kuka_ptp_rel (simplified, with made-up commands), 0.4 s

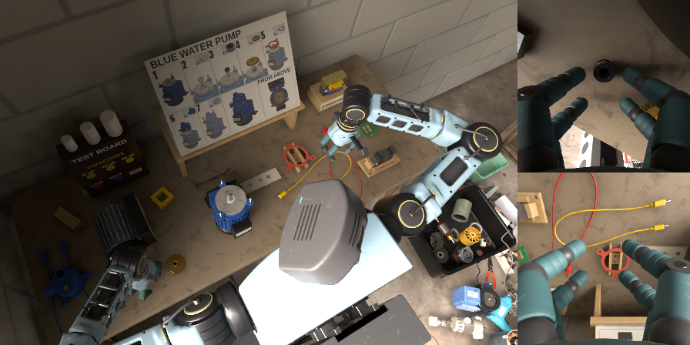R joints 108 84 -95 133 100 -97 -40, 342 -292 1022, 0 0 -100, 0 100 0, 35, tips 19 -25 131, 19 26 131, -19 25 131, -19 -25 131. L joints 39 92 -70 130 70 -66 173, 310 347 821, 0 0 -100, 64 -76 -1, 36, tips 19 26 131, 19 -26 131, -19 -26 131, -19 26 131. Torso joints 696. Base. Camera -33 219 2009, 38 -25 -89, -48 -87 4

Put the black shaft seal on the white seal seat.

R: GRIP(34.7)
L: PTP_REL {A1 -0.30, A2 -0.39, A3 -0.12, A4 -0.31, A5 -0.42, A6 0.21, A7 0.16}
L: GRIP(29.8)
L: SET_thumb({thumb_x 0.0, thumb_y -6.2, thumb_z 0.6})
L: SET_index({index_x 0.0, index_y 6.1, index_z 0.3})
L: SET_middle({middle_x 0.0, middle_y 6.1, middle_z 0.3})
L: SET_ring({ring_x 0.0, ring_y -5.7, ring_z 0.0})
